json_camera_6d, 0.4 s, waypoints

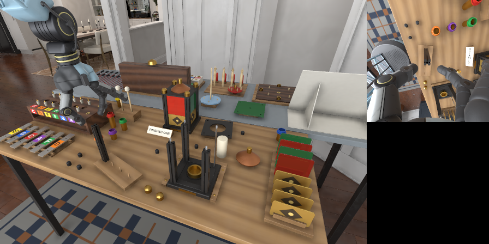R -315 -26 670, 8 82 57, 62 -48 62, 47, tips 0 -37 176, 30 124 157, 0 34 178, -30 125 157. Base. Camera 541, -4 -85 -53
{"arm": {"position": [-0.315, -0.026, 0.670], "rotation": [-0.780, -0.304, 0.547, 0.620, -0.484, 0.617], "gripper": 0.047, "thumb": [0.000, -0.037, 0.176], "index": [0.030, 0.124, 0.157], "middle": [0.000, 0.034, 0.178], "ring": [-0.030, 0.125, 0.157]}, "base": [0.000, 0.000, 0.000]}

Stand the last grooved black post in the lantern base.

{"arm": {"position": [-0.312, 0.018, 0.699], "rotation": [-0.780, -0.303, 0.547, 0.621, -0.484, 0.617], "gripper": 0.048, "thumb": [0.000, -0.037, 0.175], "index": [0.030, 0.124, 0.157], "middle": [0.000, 0.034, 0.178], "ring": [-0.030, 0.124, 0.157]}, "base": [0.000, 0.000, 0.000]}
